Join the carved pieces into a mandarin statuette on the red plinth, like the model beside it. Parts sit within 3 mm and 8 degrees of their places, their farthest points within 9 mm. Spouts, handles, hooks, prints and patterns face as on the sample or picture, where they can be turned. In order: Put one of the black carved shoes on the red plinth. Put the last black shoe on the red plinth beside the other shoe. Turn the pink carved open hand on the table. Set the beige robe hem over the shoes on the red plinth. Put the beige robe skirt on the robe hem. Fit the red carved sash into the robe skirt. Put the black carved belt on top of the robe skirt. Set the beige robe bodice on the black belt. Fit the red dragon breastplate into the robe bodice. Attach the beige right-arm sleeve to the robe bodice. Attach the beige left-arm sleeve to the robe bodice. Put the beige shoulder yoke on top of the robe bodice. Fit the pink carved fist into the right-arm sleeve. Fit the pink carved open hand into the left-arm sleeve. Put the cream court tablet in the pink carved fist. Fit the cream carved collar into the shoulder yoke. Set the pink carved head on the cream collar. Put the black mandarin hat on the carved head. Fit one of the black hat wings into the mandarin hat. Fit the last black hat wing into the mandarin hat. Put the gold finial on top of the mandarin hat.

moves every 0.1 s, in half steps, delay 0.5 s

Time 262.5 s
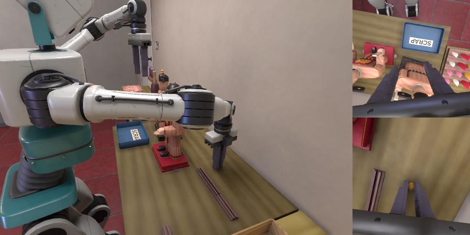C524 R551626407500600500587500549015e516534345 L465540465501600500439500579062e403492503

R500474500
R495446501
R486418504500502500500
R481400505499504502500
R476394505499506502500
R474392506500506500500e494444490
R474392506498506499500
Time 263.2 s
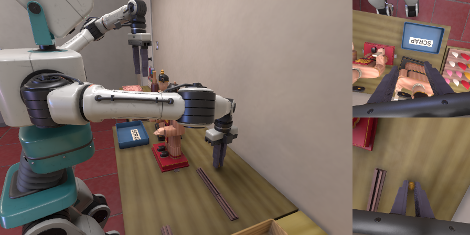C524 R551622407500600500587500549015e516533345 L465540465501600500439500579062e403492503

R475392507497506501500
R475392507499506502500
R475394507500506500500
R472394509500504500500
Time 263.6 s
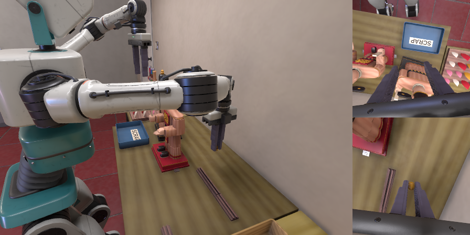C524 R547600408501600500589499546015e516524341 L465540465501600500439500579062e403492503

R464396514499504502500
R455402518499506502500e482450520
R444410526
R434418531500504500500
